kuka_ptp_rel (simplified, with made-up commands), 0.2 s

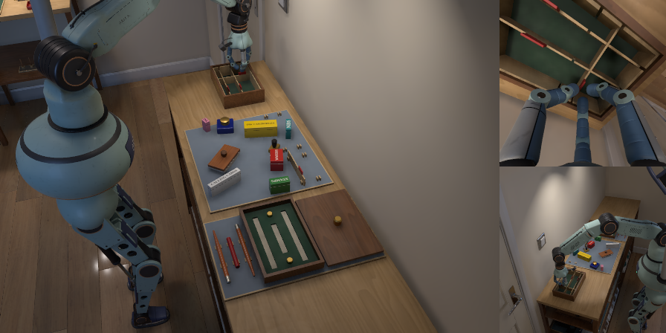R joints -31 61 61 -3 55 -58, 556 334 70, -1 -1 -100, -1 100 -1, 14, tips 0 -15 147, 13 8 146, -13 8 147. Torso joints 319. Base. Camera 182 -1165 952, 19 72 -67, 96 -28 -3

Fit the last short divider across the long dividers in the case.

PTP_REL {A1 -0.01, A2 -0.40, A3 0.19, A4 0.00, A5 0.21, A6 0.00}
